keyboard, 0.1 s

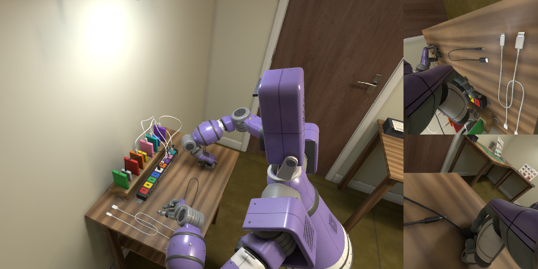R 116 1053 917, 4 100 0, 100 -4 0, 7, tips 18 31 106, 18 62 108, 6 43 74, -10 40 66. L -80 908 548, -83 47 29, -52 -49 -70, 20, tips 15 -29 125, 24 -64 125, 6 -64 125, -10 -40 66. Base. Camera 1049, 5 66 75, 100 -8 0

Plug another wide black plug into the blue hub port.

R> f2 x4 thumb 0 1 0 index 0 -1 0 L> x1
